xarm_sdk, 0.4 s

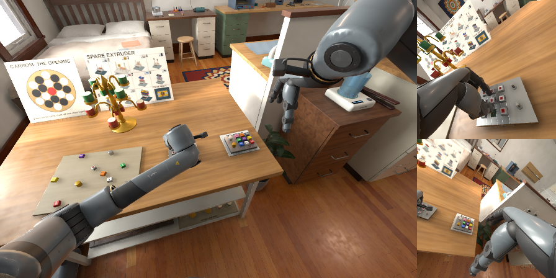R 493 -154 1142, 0 0 -100, 100 0 0, 96, tips 17 -13 122, 29 106 124, 6 107 125, -18 107 121. L 602 170 840, 6 3 -100, -81 -58 -6, 7, tips 17 -29 124, 25 -61 125, 6 -44 72, -13 -40 64. Camera 131 5 1405, 69 5 -72, 7 -100 0
right.set_servo_cartesian([493.3, -153.9, 1141.7, -179.9, 0.0, 90.0])
right.set_gripper_position(850)
right.move_thumb(16.8, -12.7, 121.9)
right.move_index(29.1, 105.9, 123.5)
right.move_middle(5.6, 107.0, 124.6)
right.move_ring(-18.0, 106.8, 121.1)
left.set_servo_cartesian([601.5, 170.1, 840.4, -176.3, -0.5, -54.6])
left.set_gripper_position(63)
left.move_thumb(16.6, -28.9, 123.5)
left.move_index(24.8, -61.1, 125.3)
left.move_middle(5.6, -43.8, 71.8)
left.move_ring(-13.2, -40.2, 64.1)

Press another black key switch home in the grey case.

right.set_servo_cartesian([493.2, -154.0, 1141.8, -179.9, 0.0, 90.0])
left.set_servo_cartesian([586.2, 164.7, 850.2, -178.1, -1.0, -54.6])
left.set_gripper_position(57)
left.move_thumb(16.6, -30.2, 123.6)
left.move_index(24.8, -63.1, 125.3)
left.move_middle(5.6, -43.8, 73.8)
left.move_ring(-13.2, -40.2, 66.1)
